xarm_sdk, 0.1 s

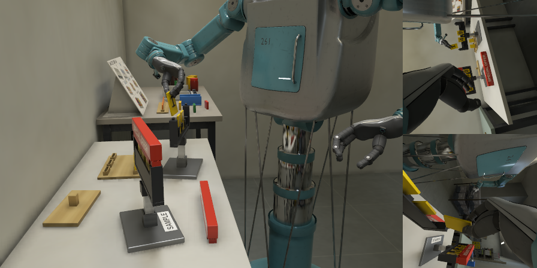R 381 -198 1046, 48 50 -72, -57 80 18, 1, tips 15 40 124, 20 56 125, 4 56 126. L 236 342 944, 82 4 -58, -17 97 -17, 33, tips 15 -23 124, 21 -71 125, 4 -71 125. Base. Camera 968 765 1216, -57 -78 -26, -80 59 -1
right.set_servo_cartesian([381.0, -197.7, 1046.3, 166.0, 42.1, -153.8])
right.set_gripper_position(10)
right.move_thumb(14.7, 40.1, 124.4)
right.move_index(20.4, 56.2, 125.1)
right.move_middle(3.8, 56.2, 125.5)
left.set_servo_cartesian([236.4, 342.1, 943.6, -163.4, 53.0, -156.8])
left.set_gripper_position(296)
left.move_thumb(15.3, -22.8, 124.3)
left.move_index(20.7, -71.0, 125.2)
left.move_middle(3.8, -71.3, 125.4)
base.move(0.0, 0.0, 0.0)

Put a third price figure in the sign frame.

right.set_servo_cartesian([370.8, -190.2, 1032.0, 172.5, 47.0, -140.7])
right.set_gripper_position(0)
right.move_thumb(16.0, 54.1, 119.6)
right.move_index(20.4, 48.5, 122.6)
right.move_middle(4.1, 51.1, 123.4)
left.set_gripper_position(298)
left.move_thumb(15.5, -22.9, 124.3)
left.move_index(20.7, -70.8, 125.2)
left.move_middle(3.8, -71.5, 125.3)
base.move(0.1, 0.1, 0.0)
